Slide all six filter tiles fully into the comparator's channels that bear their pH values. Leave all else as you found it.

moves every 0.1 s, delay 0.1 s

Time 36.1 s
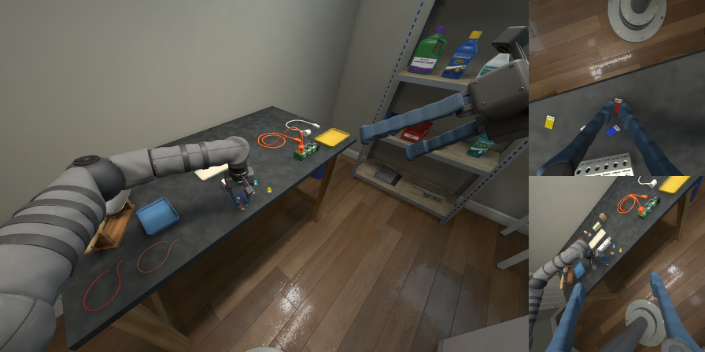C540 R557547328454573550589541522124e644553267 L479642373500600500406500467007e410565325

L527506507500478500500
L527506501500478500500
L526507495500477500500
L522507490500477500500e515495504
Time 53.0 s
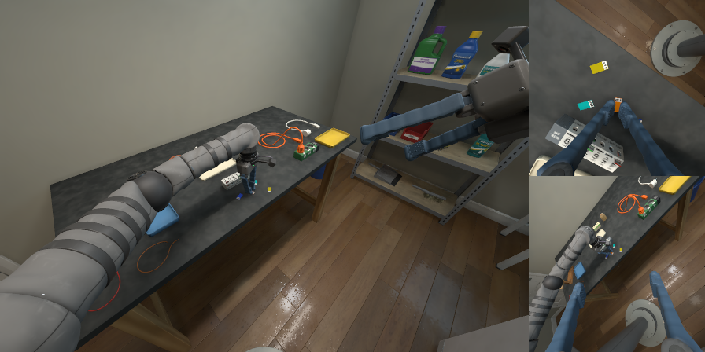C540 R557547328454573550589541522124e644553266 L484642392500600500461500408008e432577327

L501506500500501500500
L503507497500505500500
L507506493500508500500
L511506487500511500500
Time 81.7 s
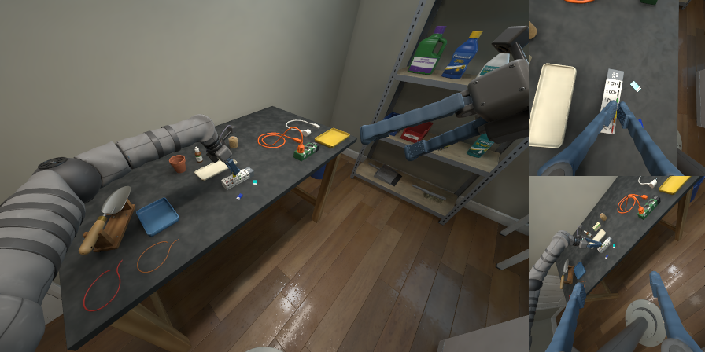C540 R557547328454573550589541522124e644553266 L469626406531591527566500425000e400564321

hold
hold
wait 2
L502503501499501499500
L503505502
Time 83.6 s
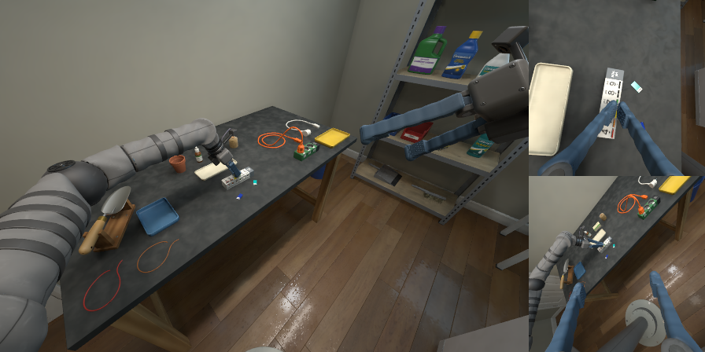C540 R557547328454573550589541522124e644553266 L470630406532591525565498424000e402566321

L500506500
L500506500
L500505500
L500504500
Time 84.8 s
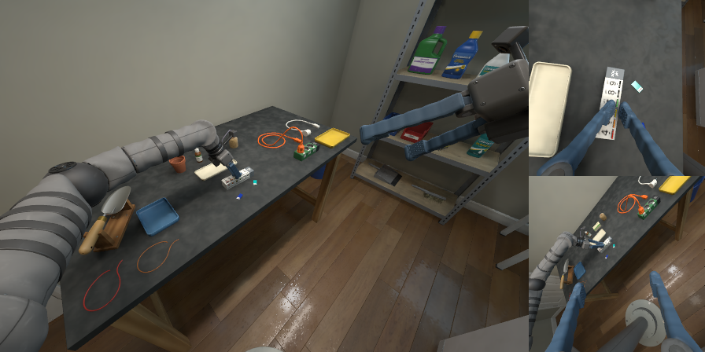C540 R557547328454573550589541522124e644553266 L470631406532591525565498424008e402567321

L500492500507521506500e500495501
L500496500514541511500e501501500
L500499500518554514500
L500500500520558516500
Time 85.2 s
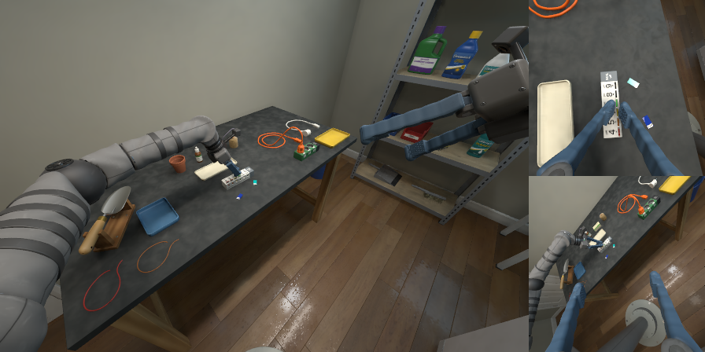C540 R557547328454573550589541522124e644553266 L470628406532591525537512408008e401565322

L500501500521559516500
L500500500521560516500
L500500500521560516500
L501500500520557516500e501504500
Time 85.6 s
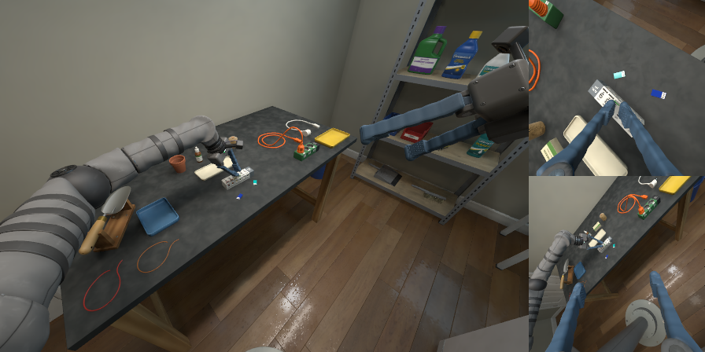C540 R557547328454573550589541522124e644553266 L470628406532591525463536414008e402569321

L505497499517543515500
L510495497513527514500
L516493496511517513500
L521495495511514512500
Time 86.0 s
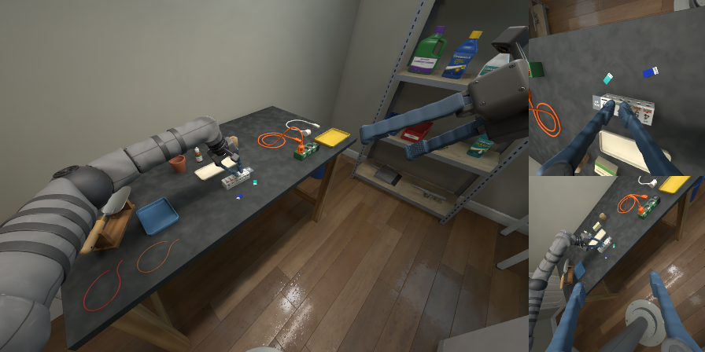C540 R557547328454573550589541522124e644553266 L472627406528592528421538452008e403569322

L524499495511515512500
L526505494511515512500
L526510495511515512500
L525513495511515512500
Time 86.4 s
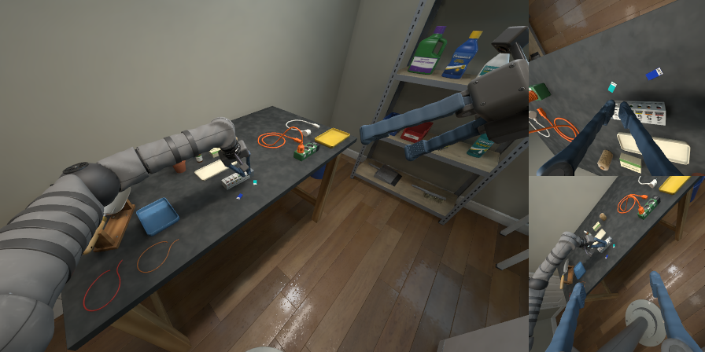C540 R557547328454573550589541522124e644553266 L481627404520591536409530473008e406568323

L523514496510515511500
L520513497509514510500
L515511498507511508500
L510508499505508505500
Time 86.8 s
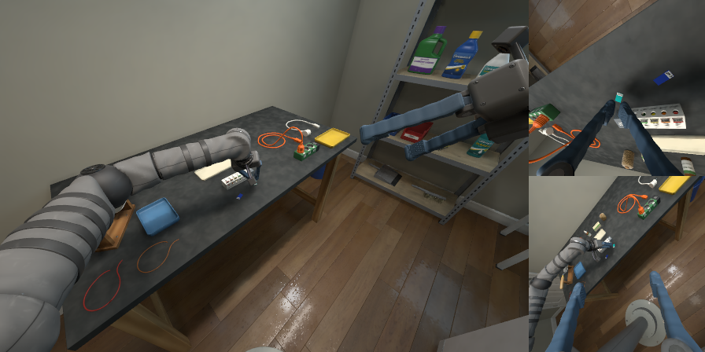C540 R557547328454573550589541522124e644553266 L489632403514589544402519493008e411571325

hold
L502502499
hold
hold
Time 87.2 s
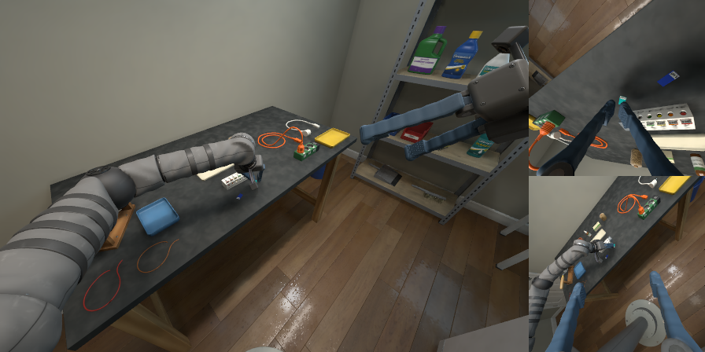C540 R557547328454573550589541522124e644553266 L491633402514588546401517499008e413572325

hold
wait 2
L501508512
L501515522
L502518522
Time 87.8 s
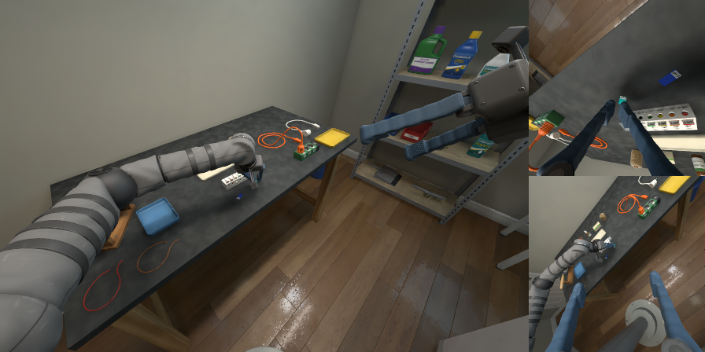C540 R557547328454573550589541522124e644553266 L491635404514588546401517499008e414572325

L501514514
L501511506
L500509502501500501500
L500507500
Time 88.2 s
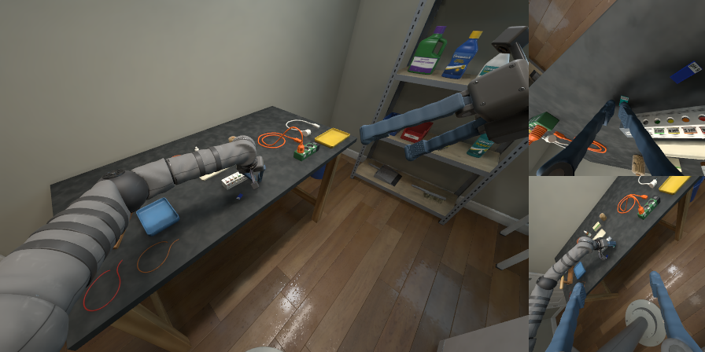C540 R557547328454573550589541522124e644553266 L491640409514588546401516499008e419575326

L500506499499500501500
L502507496493500502500
L504508492487500503500
L507508486482500505500
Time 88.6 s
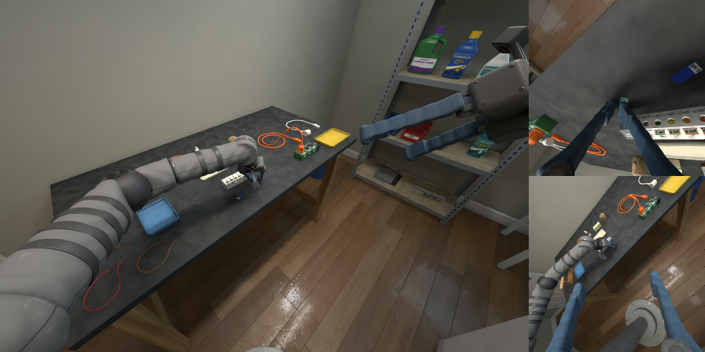C540 R557547328454573550589541522124e644553267 L492641409512590543401514498008e420575326

L508509481480500505500
L510508478480500506500
L509508478480500506500
L509508479480500506500
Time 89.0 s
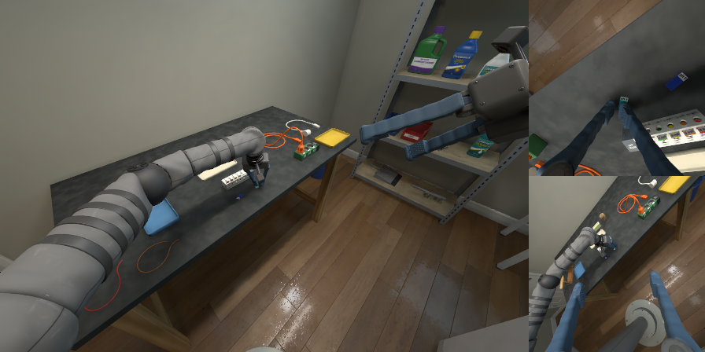C540 R557547328454573550589541522124e644553267 L494642403506598521400507495008e432572328

L508507482481500505500
L506501487487500503500
L503494492
L499491496
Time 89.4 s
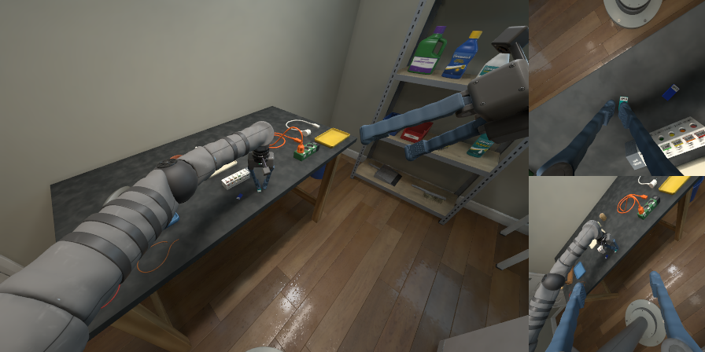C540 R557547328454573550589541522124e644553267 L496642398500600501400500495008e449570329

L497489497
L496493497
L494496496
L495499496
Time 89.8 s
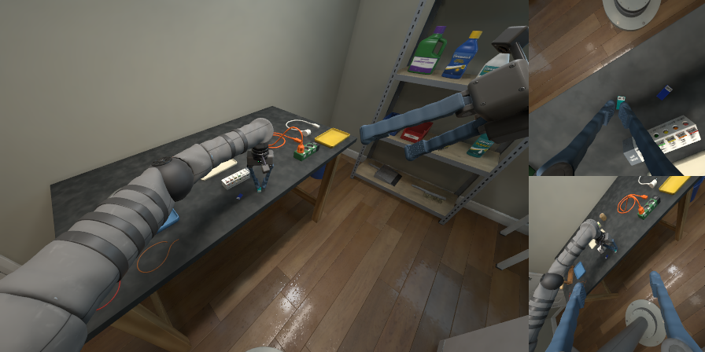C540 R557547328454573550589541522124e644553266 L495639397500600500400500495008e446569329

L495500496
hold
hold
hold
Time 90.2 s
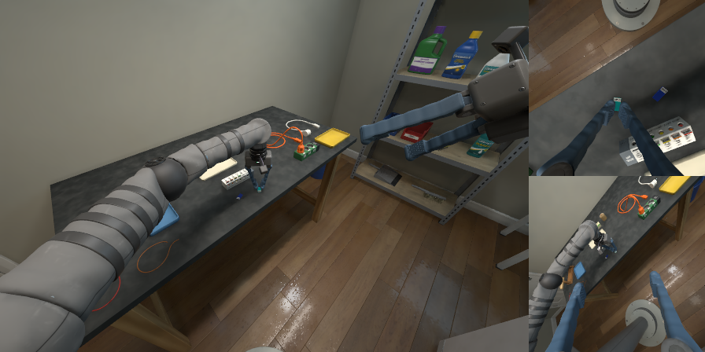C540 R557547328454573550589541522124e644553266 L494639395500600500400500495008e443569329

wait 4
L500502502500498500500
L500505503500497500500
L500507503500496500500
L500507502500496500500
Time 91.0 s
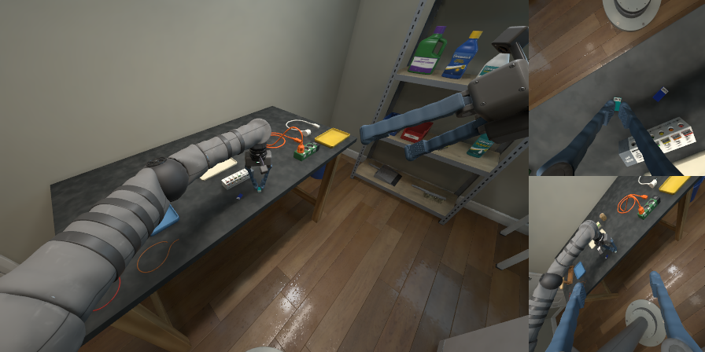C540 R557547328454573550589541522124e644553266 L494640396500600500400500493008e444569329

L500508501
L499508500
L499508500
L500506500500499500500
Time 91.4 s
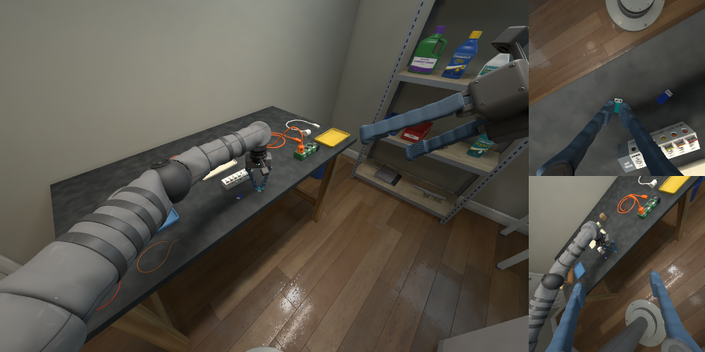C540 R557547328454573550589541522124e644553266 L494642396500600500401500489008e445571329

L502507496500492501500e499499500
L504507491500484500500
L508506484499479500500
L510506479499478500500
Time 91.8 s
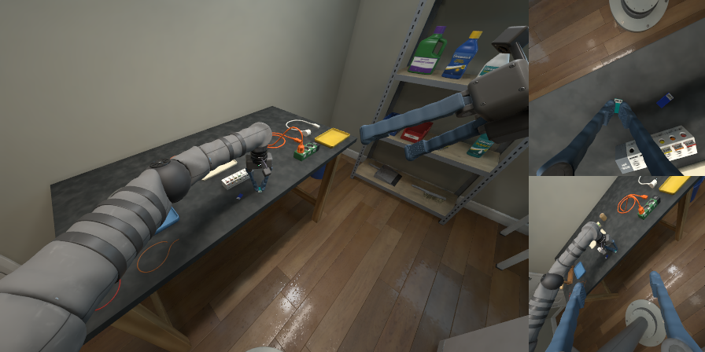C540 R557547328454573550589541522124e644553266 L494643396500600501402500481008e444570329

L512507476499478500500
L512507476499477500500
L512507475499477500500
L512507476499477500500
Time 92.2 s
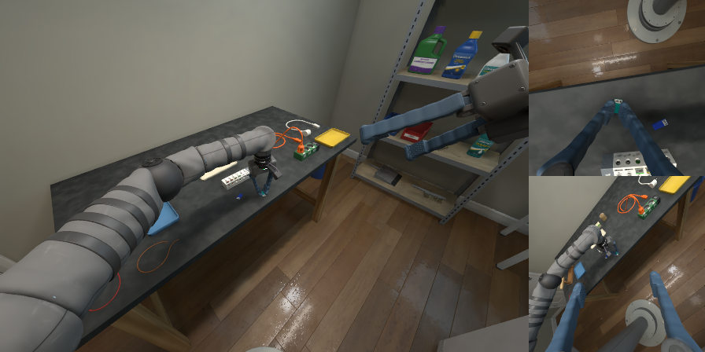C540 R557547328454573550589541522124e644553266 L498642389500600501411500455008e440570329

L511507478499477500500
L509507482499479500500
L506505487499485500500
L503503492
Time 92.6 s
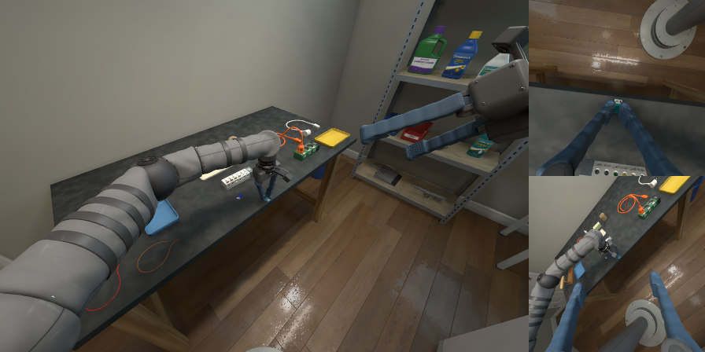C540 R557547328454573550589541522124e644553266 L502642382500600501427501432008e437569329

hold
hold
hold
L501503498499502500500
L503503497499504500500
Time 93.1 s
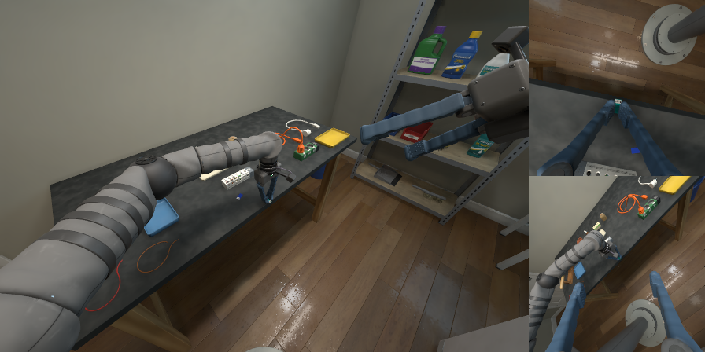C540 R557547328454573550589541522124e644553266 L503642380500600501431500427008e437568329

L504503496499505500500
L503503497500505500500
L502503498
L501502498
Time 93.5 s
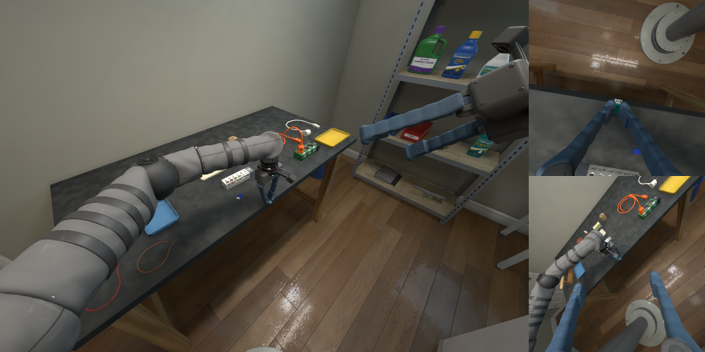C540 R557547328454573550589541522124e644553266 L503642379500600500428500431008e437569329

L501499498
L501495499500500500505
L501491499503498499500e493491501
L502488499507496498500
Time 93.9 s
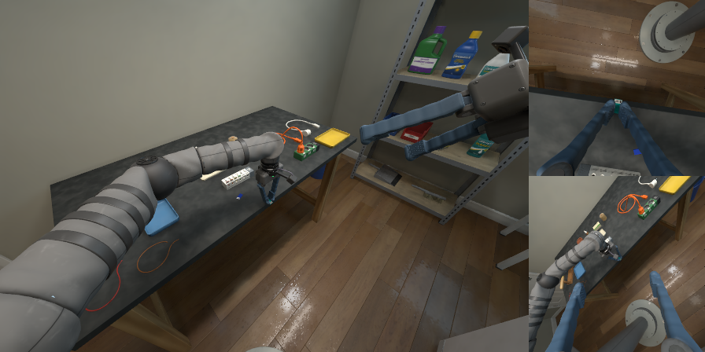C540 R557547328454573550589541522124e644553266 L504642379500600500427500432008e437568329

L503489498511494498500
L504490498514492497500
L505492497516490497500
L506492496517489496500
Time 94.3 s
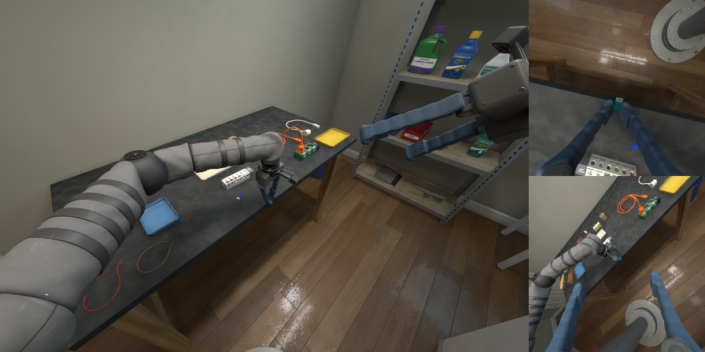C540 R557547328454573550589541522124e644553266 L505638378502599512432510428013e431565329

L508493495518489496500
L508494495519489495500
L508495495519489495500
L508496494519489495500
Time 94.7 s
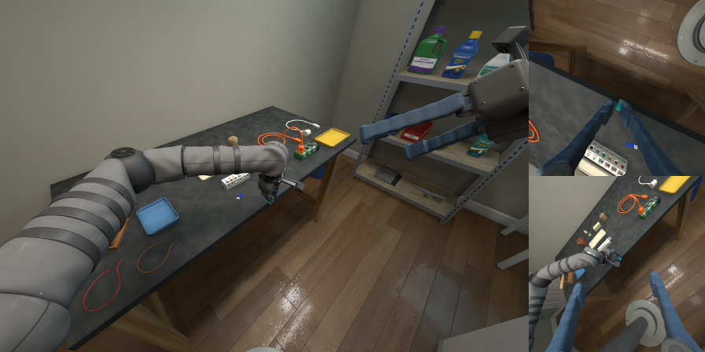C540 R557547328454573550589541522124e644553266 L507635377503594535443531423013e426563329

L508497494519489496500
L507498494519489496500
L507500495519489496500
L507501495519488496500
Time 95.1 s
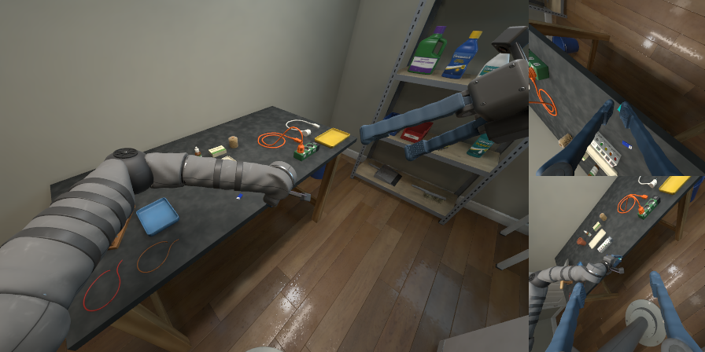C540 R557547328454573550589541522124e644553266 L510634375502582556456552426013e427564329

L506502496519488496500
L505502496519489496500
L504504496519489495500
L504504497520489495500
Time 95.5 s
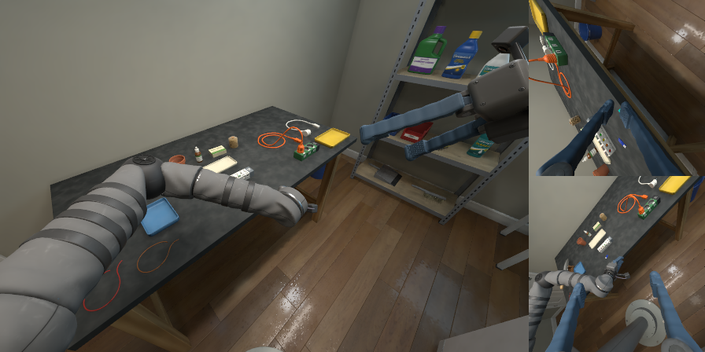C540 R557547328454573550589541522124e644553266 L512635373497567574470570435013e434568329

L503506498520489495500
L502506499520490496500
L500506500520490496500
L499506501520490496500
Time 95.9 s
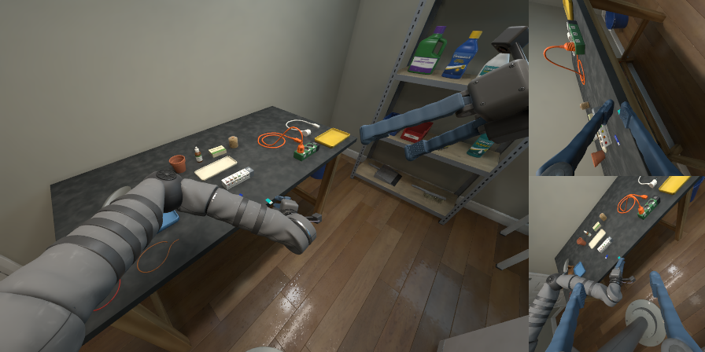C540 R557547328454573550589541522124e644553266 L513637372489548587482585451013e442579327

L498507502520490496500e520535485
L497507503520490496500e520535483
L497507503520490496500e519534482
L496507503519491496500
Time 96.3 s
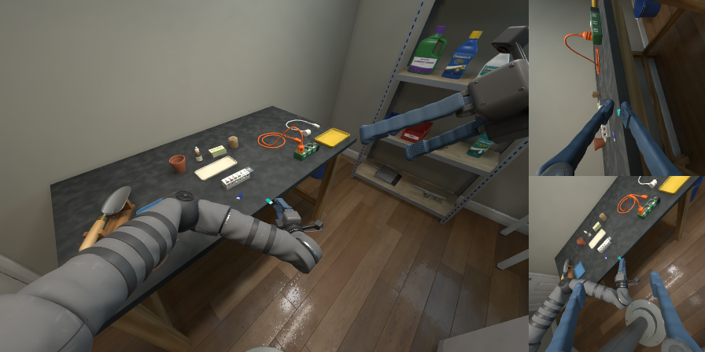C540 R557547328454573550589541522124e644553266 L513639373480526594492596472013e449591322

L496506502517492497500
L496505502515493497500
L497504502512495498500
L497503502508497498500
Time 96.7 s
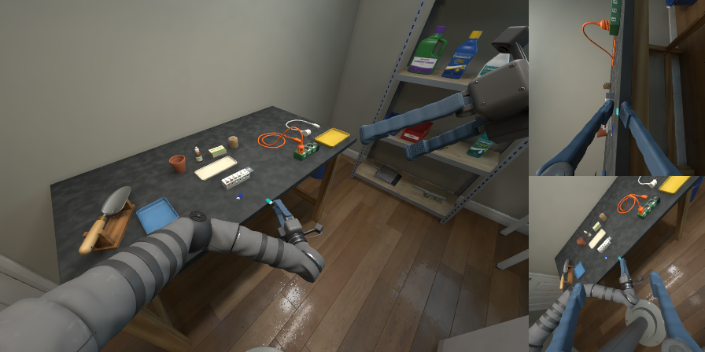C540 R557547328454573550589541522124e644553266 L511641374470507595498600492013e455602315

L498502501504498499500
hold
hold
hold
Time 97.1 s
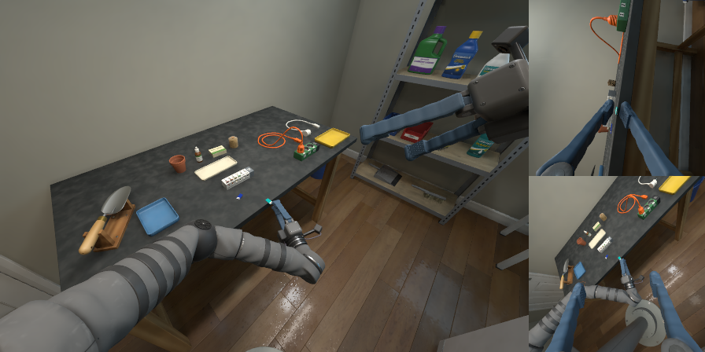C540 R557547328454573550589541522124e644553266 L510642375466500594500600500013e457605313

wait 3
L497501504
L495501508
L493501509
L494500508
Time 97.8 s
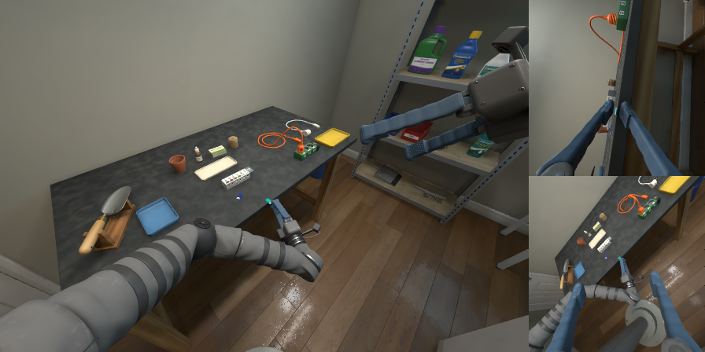C540 R557547328454573550589541522124e644553266 L509642376466500594500600500013e457605313

L495500505
L496500504
hold
hold
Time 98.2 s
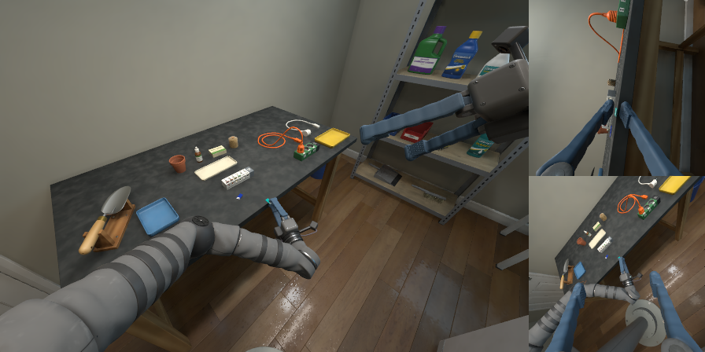C540 R557547328454573550589541522124e644553266 L507643378466500594500600500013e456603314

hold
L500500501500500500487
hold
hold
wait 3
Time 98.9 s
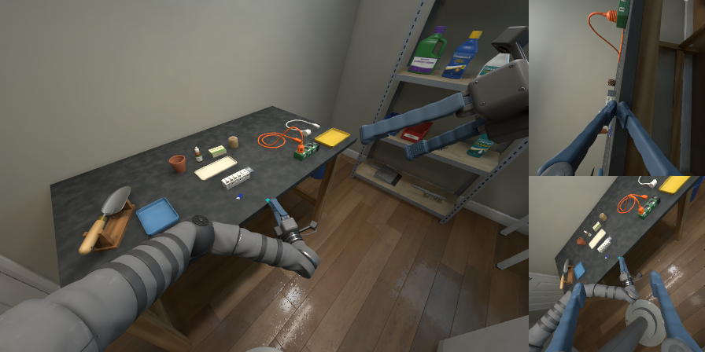C540 R557547328454573550589541522124e644553266 L507643379466500594500600500001e456603314

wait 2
L500498499
L500495499e499496502
L499492501498500498500
L497490503493501493500
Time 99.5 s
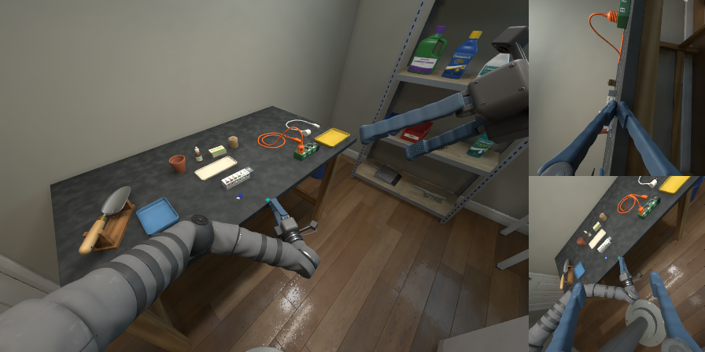C540 R557547328454573550589541522124e644553266 L507641378467500594500600500000e455603315

L494489506488501489500
L492488509485501486500
L490487512484501486500
L488487514484501485500e469466517
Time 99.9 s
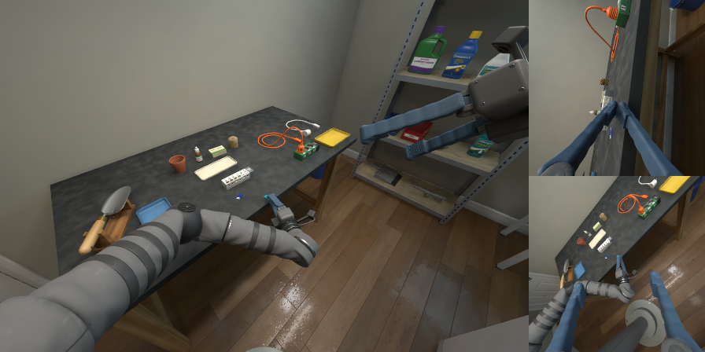C540 R557547328454573550589541522124e644553266 L505638381469519593514598485000e449597319

L485486516483501485500
L484486518483500485500
L483485519482500485500
L482485520483501485500
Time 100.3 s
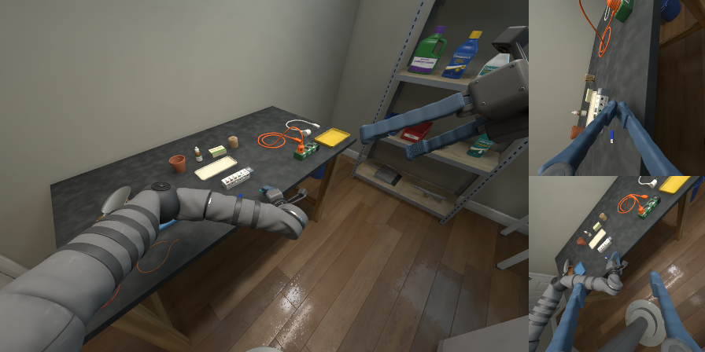C540 R557547328454573550589541522124e644553266 L500633387476543587531589465000e437585325

L481485520483501485500
L480486521483501485500
L481486521482500485500
L480487522482500485500
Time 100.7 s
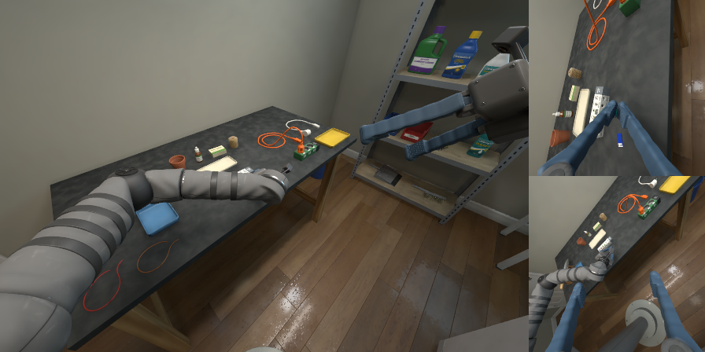C540 R557547328454573550589541522124e644553266 L493627394486564576545572448000e423574327

L481489521483500485500
L481490521483500485500
L482492520483500485500
L482493520483500485500
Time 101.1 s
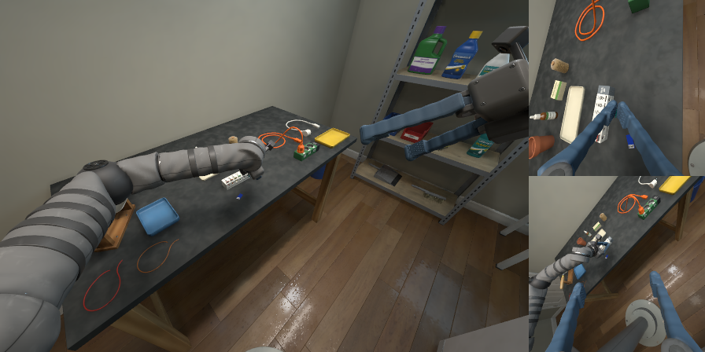C540 R557547328454573550589541522124e644553266 L486623402499580560557550435000e413569325

L484496518483500485500
L485498516483500485500
L487502514483500485500
L489504512484500486500
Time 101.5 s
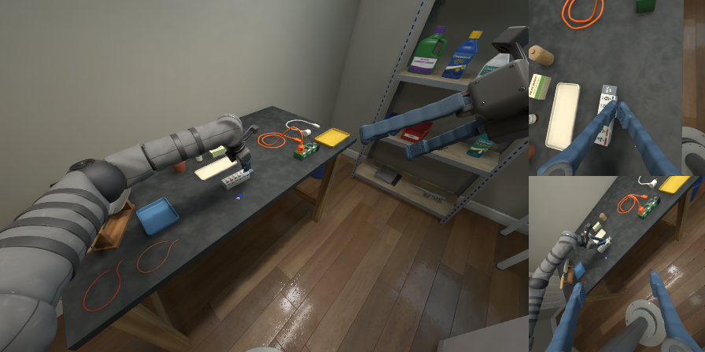C540 R557547328454573550589541522124e644553266 L480622408515590541564523426000e410567324

L492506509486500488500
L494507507490500491500
L495507505495500494500
L497506503498500498500
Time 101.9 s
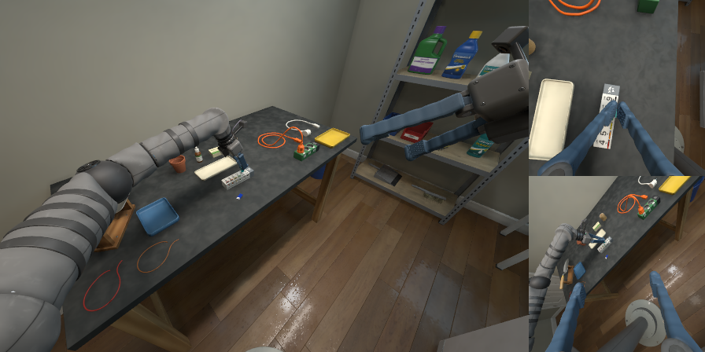C540 R557547328454573550589541522124e644553266 L477624412528593526565501424000e412568325

L499504501
L500504500
hold
L500502500
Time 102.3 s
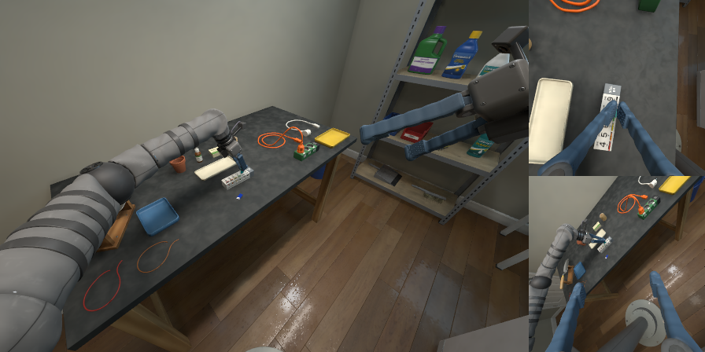C540 R557547328454573550589541522124e644553266 L477626412529592525565500424000e413569325

L500501500
L500501500
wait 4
L501503502498500500500
L502506503497500500500
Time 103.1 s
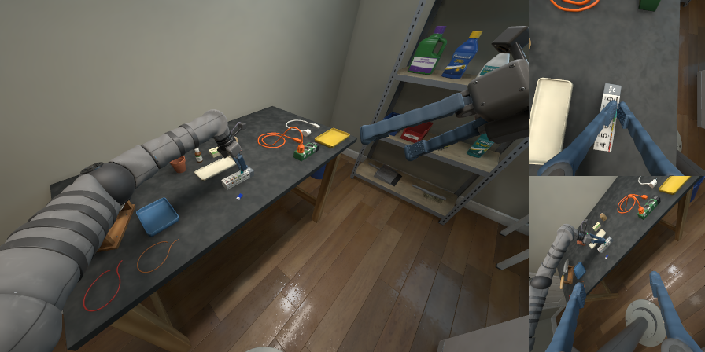C540 R557547328454573550589541522124e644553266 L477626412529592525565500424000e413570325

L503506502
L502505501
L501504500
hold
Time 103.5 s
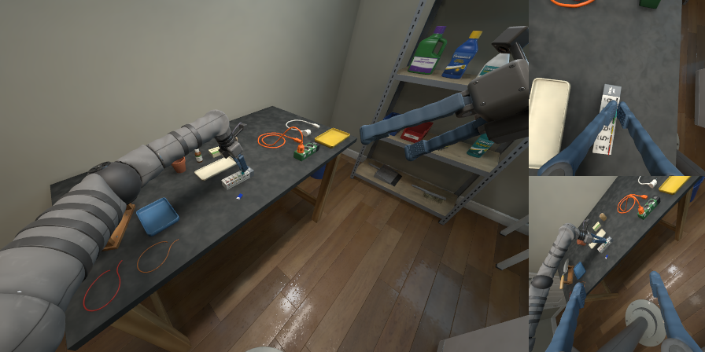C540 R557547328454573550589541522124e644553266 L477628413529593522565498424000e416570326

L501502501
L500502501
L500503501
L500503500
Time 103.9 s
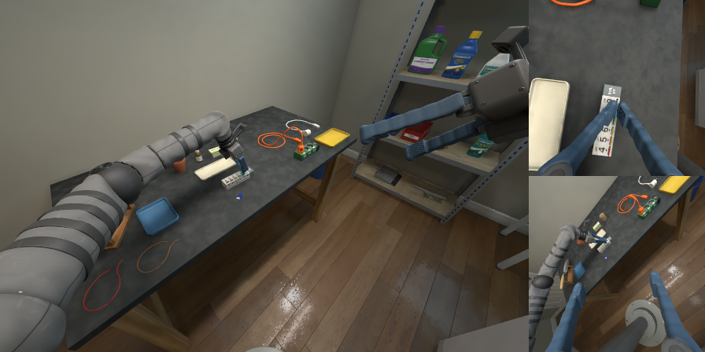C540 R557547328454573550589541522124e644553266 L478629413529593522565498424000e417571326

hold
L500503500
hold
hold
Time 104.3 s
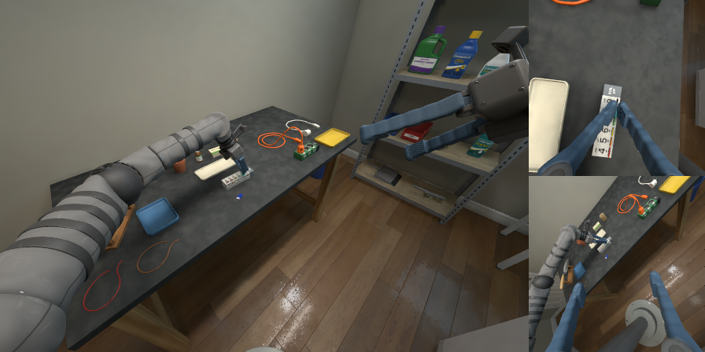C540 R557547328454573550589541522124e644553266 L478630413529593523565498424000e417571326

L500502500
L500504500
L500506500
L500506500
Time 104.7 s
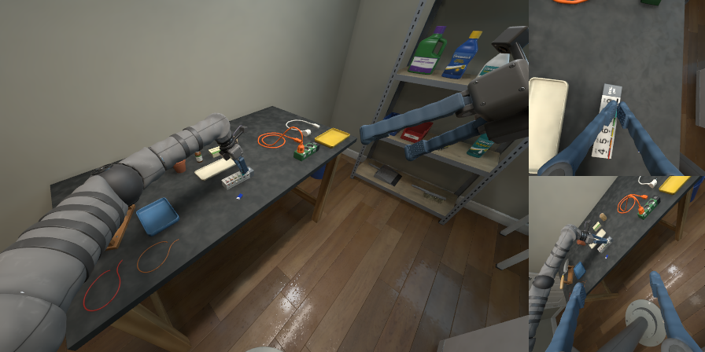C540 R557547328454573550589541522124e644553266 L478631413529593522565498424000e417571326

L500505500
L500504500
hold
L500501500500500499510
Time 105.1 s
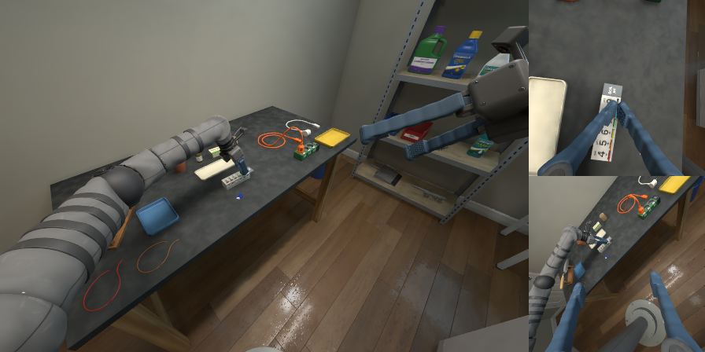C540 R557547328454573550589541522124e644553266 L478633413529593523565498424000e417572326

L500500500500501499503
hold
L500495500500500500500
L500490498499499501500e499490502
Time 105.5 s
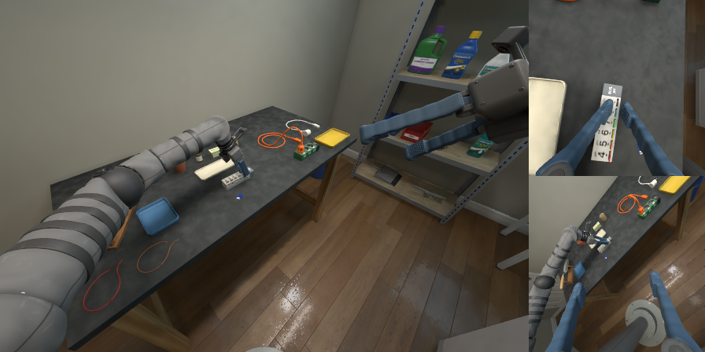C540 R557547328454573550589541522124e644553266 L478633413530593522565498424014e417573326

L501486490497497504500
L501487480495495507500
L501495466492492510500
L499503458490490511500
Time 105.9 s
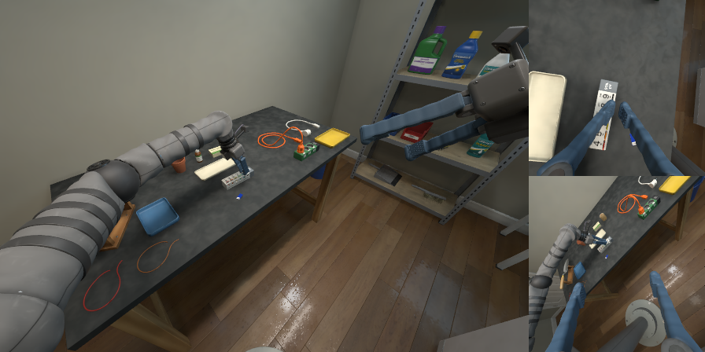C540 R557547328454573550589541522124e644553266 L478629408524595520568498427008e416569326

L496514455488490511500
L493519457488491510500
L491522464489492510500
L491521471490493509500
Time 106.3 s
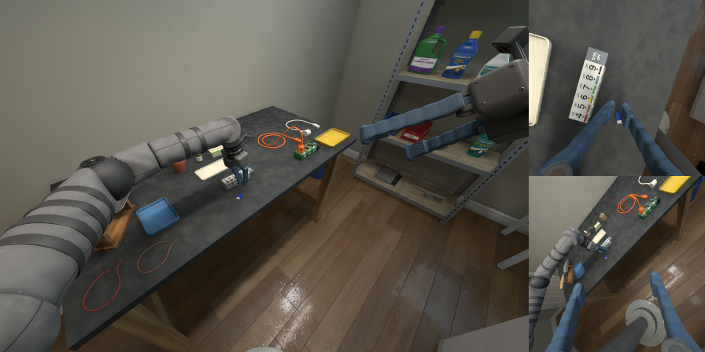C540 R557547328454573550589541522124e644553266 L476633393509599510577499436008e414566326

L493517480492494507500
L495511488494496505500
hold
L500502498498499501500
